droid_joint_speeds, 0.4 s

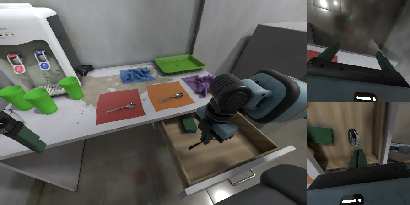R joints 113 64 -73 135 92 -99 -26, 379 -263 143, -8 -1 -100, -99 -11 8, 5. L joints 143 56 -81 123 110 -104 71, 420 242 282, 0 0 -100, 0 100 0, 110. Torso joints 238. Base. Head -17 43. Camera 244 -24 514, 70 -21 -68, -29 -96 0

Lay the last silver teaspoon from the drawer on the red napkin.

[0.20, -0.59, 0.05, -0.49, 0.09, -0.21, 0.16, 1.00, 0.00, 0.00, 0.00, 0.00, 0.00, 0.00, 0.00, 0.00, 0.000, 0.000, 0.000, 0.000, 0.00, 0.00]
